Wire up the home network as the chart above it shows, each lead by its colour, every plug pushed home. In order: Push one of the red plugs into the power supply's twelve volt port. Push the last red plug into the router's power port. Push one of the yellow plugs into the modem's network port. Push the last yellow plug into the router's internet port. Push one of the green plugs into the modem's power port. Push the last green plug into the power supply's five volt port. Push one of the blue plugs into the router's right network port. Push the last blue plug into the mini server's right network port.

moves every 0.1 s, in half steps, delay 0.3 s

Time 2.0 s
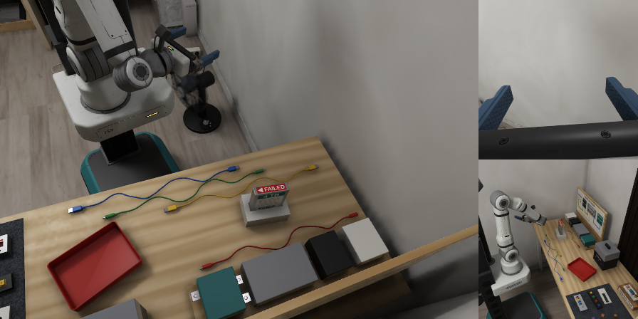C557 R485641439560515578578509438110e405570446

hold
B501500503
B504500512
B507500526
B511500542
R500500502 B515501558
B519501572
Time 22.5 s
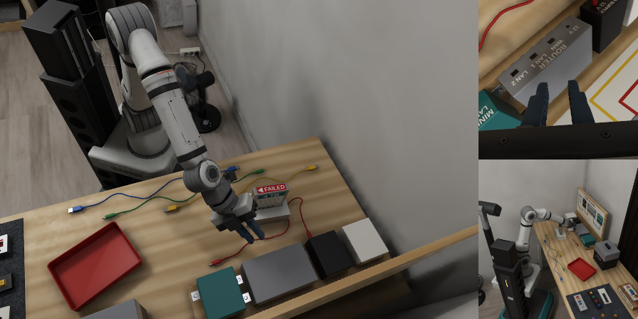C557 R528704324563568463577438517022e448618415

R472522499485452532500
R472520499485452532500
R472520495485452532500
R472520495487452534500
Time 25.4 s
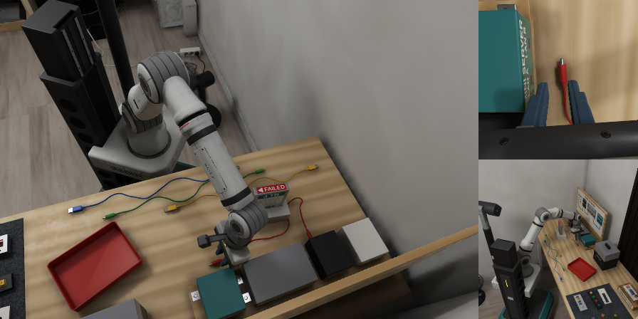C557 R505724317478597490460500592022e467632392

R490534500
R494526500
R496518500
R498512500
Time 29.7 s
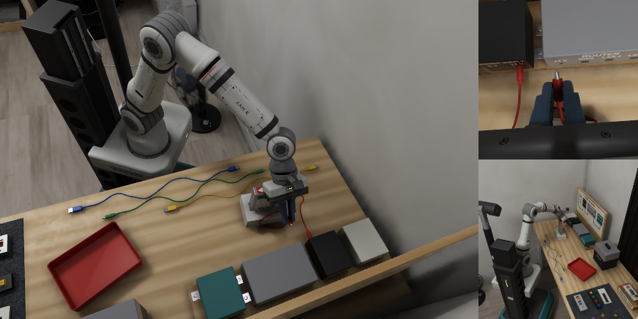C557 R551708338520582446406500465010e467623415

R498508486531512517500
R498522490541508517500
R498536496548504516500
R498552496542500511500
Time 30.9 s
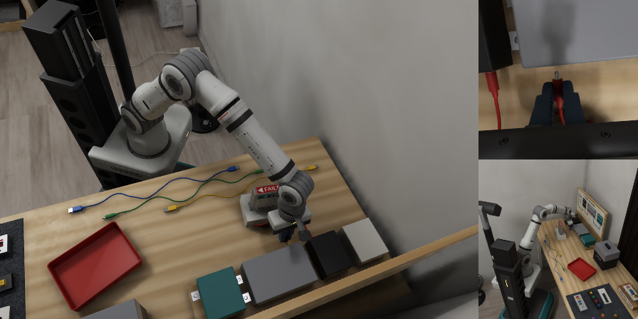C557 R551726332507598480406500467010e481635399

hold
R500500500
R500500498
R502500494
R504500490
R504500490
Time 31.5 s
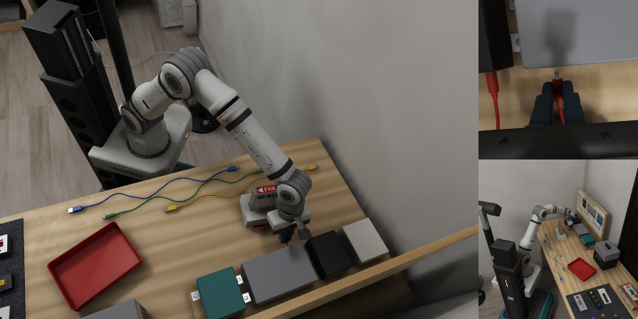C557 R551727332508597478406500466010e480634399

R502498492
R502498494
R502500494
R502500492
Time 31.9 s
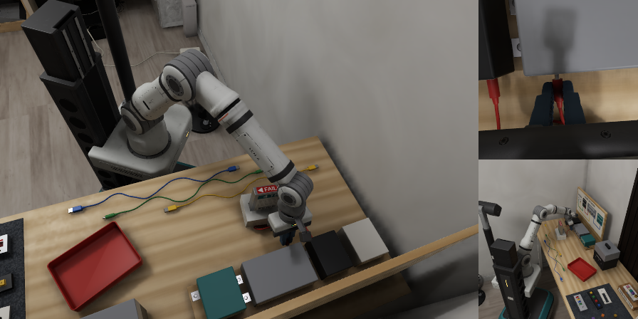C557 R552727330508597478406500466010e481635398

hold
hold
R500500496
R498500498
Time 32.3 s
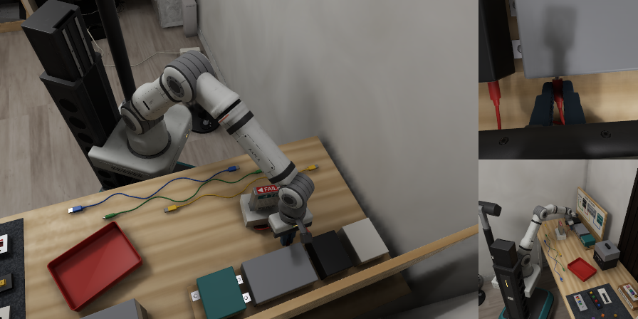C557 R552727330508597479406500466010e482635398

R498500500
R498502502
R498502500
R500502496
R502502494
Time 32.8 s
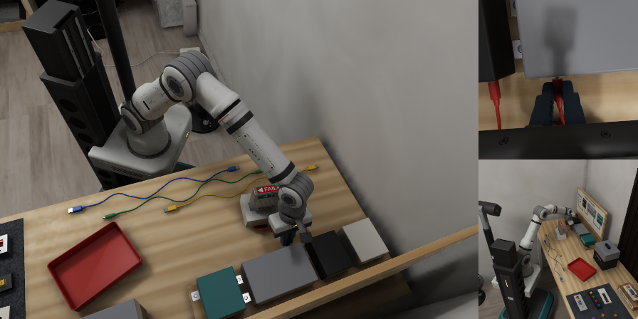C557 R552727330508597478406500465010e481635398

hold
hold
R502500488498500498500
R505498484496500498500
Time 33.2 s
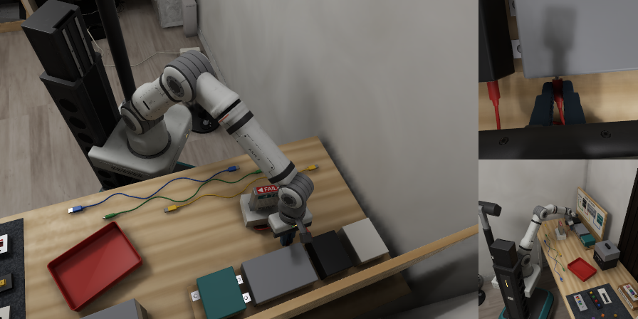C557 R552727330508597478406500466010e481635398

R505498480
R505498478494500498500
R505496476492500498500
R505496474
hold
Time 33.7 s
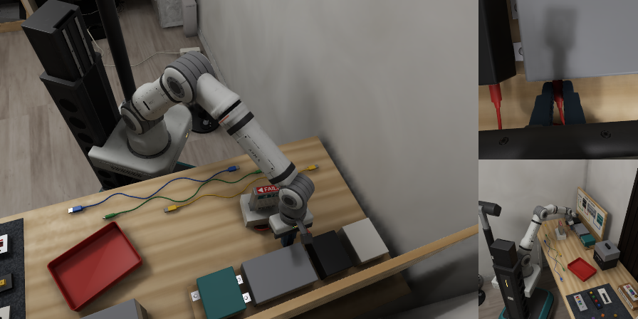C557 R553727330508597478406500465010e482636397

R503496482
R500496486496502498500
R500498492
R498498496498500500500
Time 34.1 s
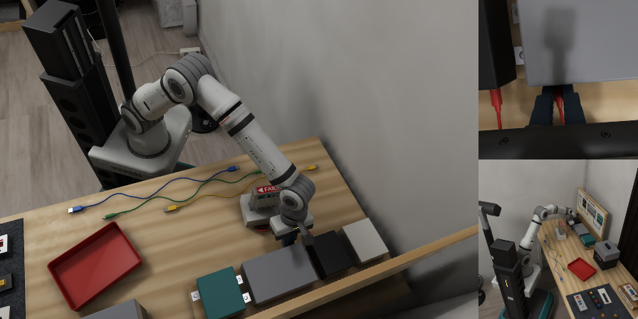C557 R553727328508597478406500465010e482636397

R496498500
R496500502500500500500
hold
hold
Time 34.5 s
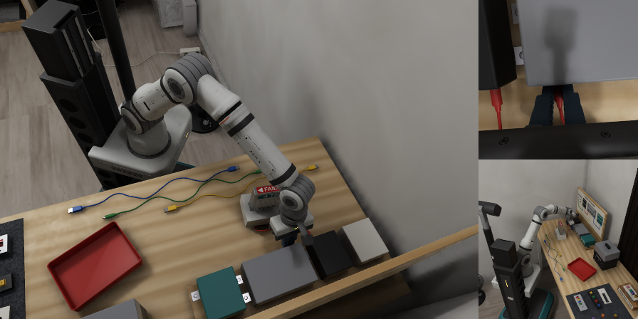C557 R553727328508597478406500465010e482636397

R498500500500500502512
hold
hold
hold
hold
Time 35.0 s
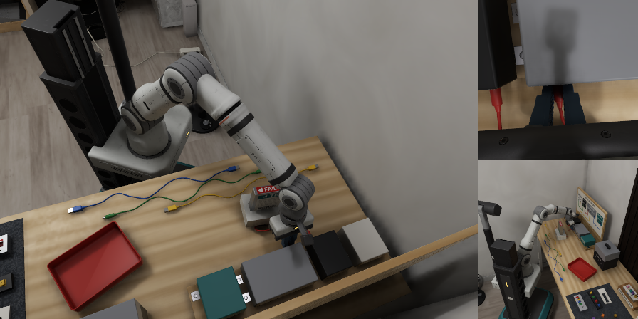C557 R553727328509597477406500465010e482636397

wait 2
R500494502
R500484502
R500470506496498498500
R502458510490496498500
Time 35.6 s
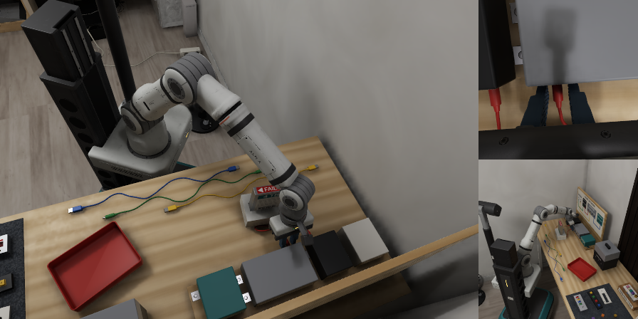C557 R553727328508597477406500465022e482636397

R507442516482492493500
R515428523474486491503
R521420533466478487500
R529420543461472483500
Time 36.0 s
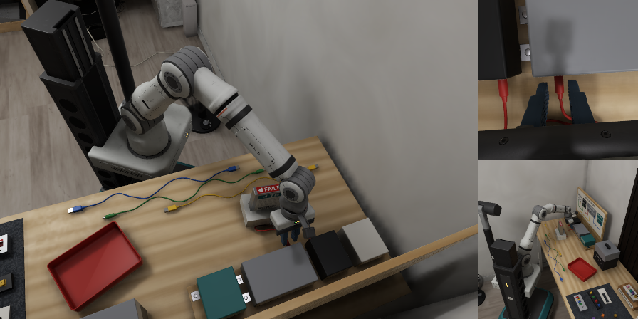C557 R553720330510596473407499463022e480634400

R534430555461466481500
R538442567463460481500
R537462579467454483500
R535482589471450483500
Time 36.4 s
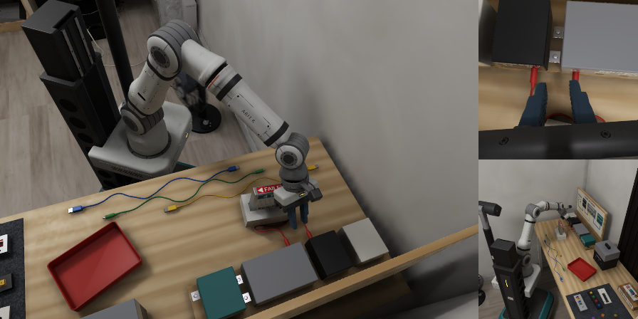C557 R558704337526585453414498449025e471626411

R533504597476446485500
R529520601484446487500
R521530591492450492500
R516534575496458496500
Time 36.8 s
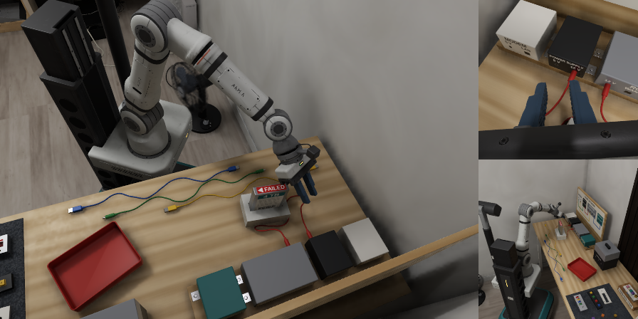C557 R565698351549570448432493427025e461620422

R514536566498462498500
R514544574500456498500
R513552584504446500500
R515556585508440502500
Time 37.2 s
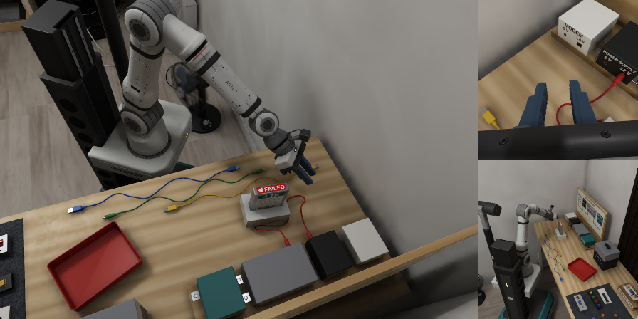C557 R570704371570562465464489407025e457619425

R515556577510440504500
R514550560510446504500
R510544546510452504500
R509532530508462504500
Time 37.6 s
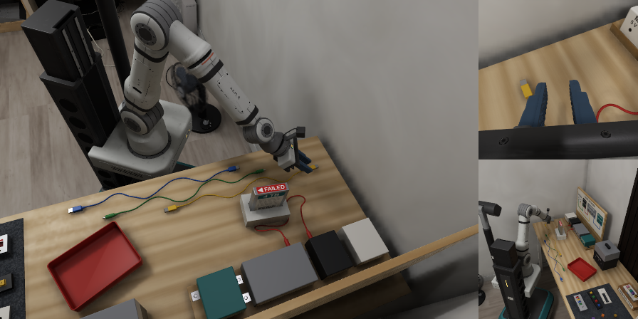C557 R574714388578562496501492400025e461620423

R507522516506474504500
R504512506504488502500
R500506502502496500500
R500500500
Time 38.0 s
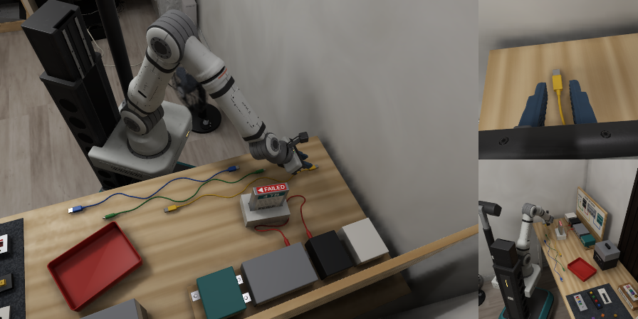C557 R576722397573564523532499405025e470624417

hold
hold
hold
R504504500
R510512502
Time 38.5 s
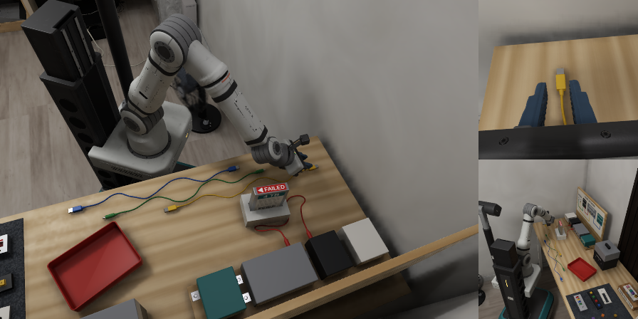C557 R576723398572564527535500406025e472625416

R516522505
R520530507
R524536507500502500500
R524536507
R518530507
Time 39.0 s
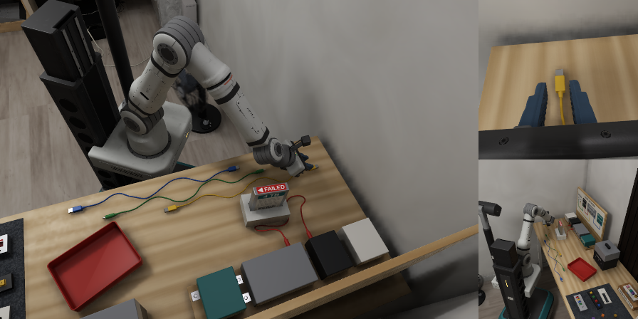C557 R578726398572564527535500406025e475626415

R512522504
R508514502
R506510502
hold
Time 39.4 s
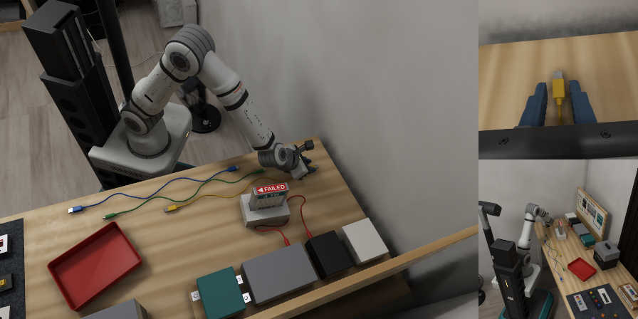C557 R583733400572565526534500406025e481630413

hold
hold
R500500500500500500474
hold
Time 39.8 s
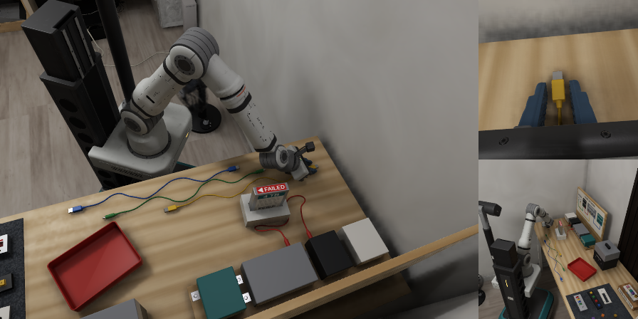C557 R584735400572564526534500406025e483631413

hold
hold
hold
hold
hold
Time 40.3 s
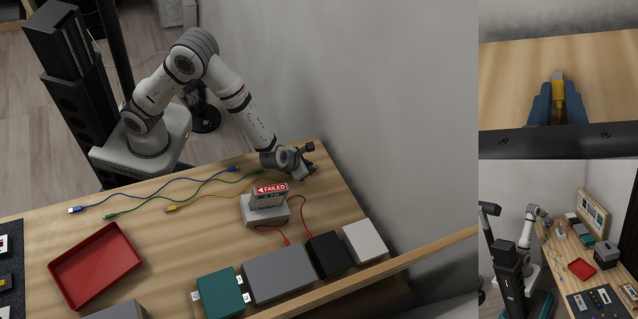C557 R584735400572564526534500406014e483631413

hold
R500494498500502500500
R502486498500506500500
R504474492500514502500
R509468484500524502500
R513460470500536502500
R517456459500546502500
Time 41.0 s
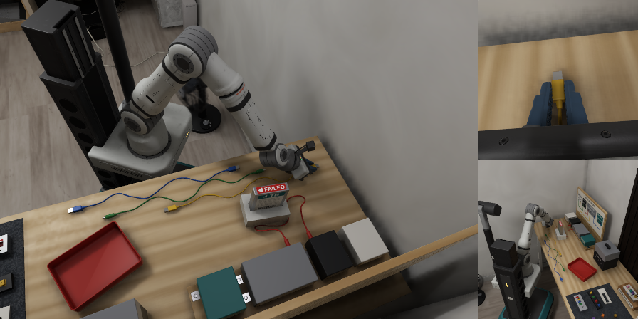C557 R584733400573565524531500405013e482630414

R524458447500554502500
R526466441500558502500
R530474439500560502500
R530480439500560502500
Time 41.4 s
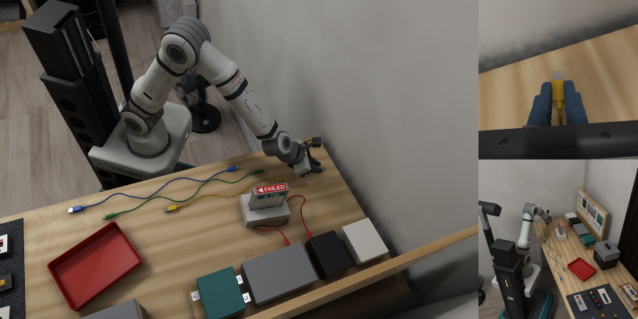C557 R587725393575566504504501400013e478627418

R530488439498560502500
R528494437498560502500
R526496435498560500500
R520502435498558498500
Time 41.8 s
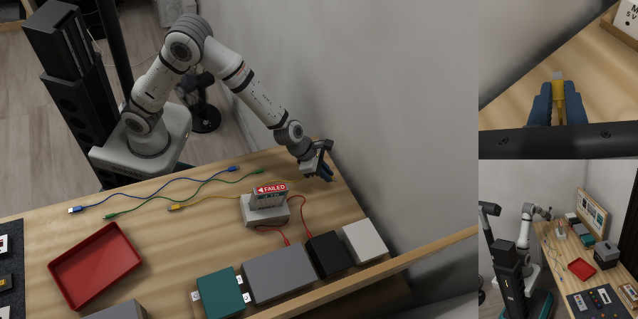C557 R593720380569566472463501407013e480627421

R510508430498558498500
R502512430498558498500
R496514436496552500500
R494516446496542500500
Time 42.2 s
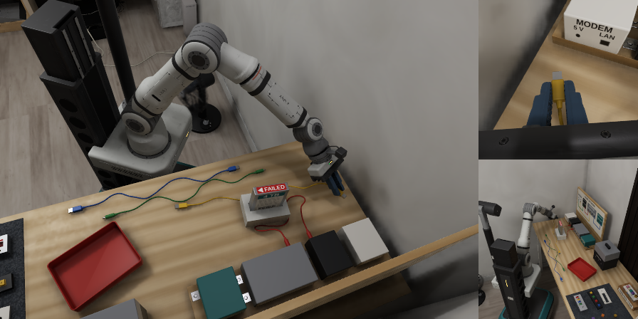C557 R597720367552566446428500431013e489633421

R491516460498530500500
R493512474500520500500
R496506488500510500500
hold
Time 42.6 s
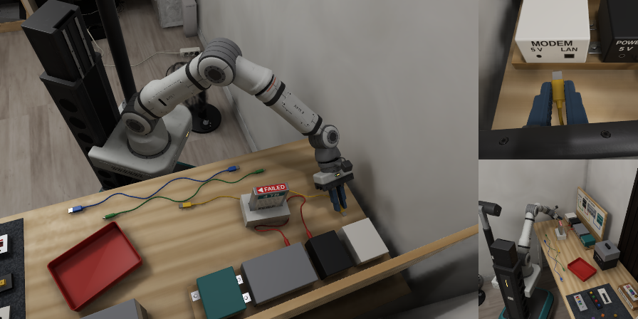C557 R597723354531564430409500459013e499641418

R498500500
R498500500
hold
R500500496
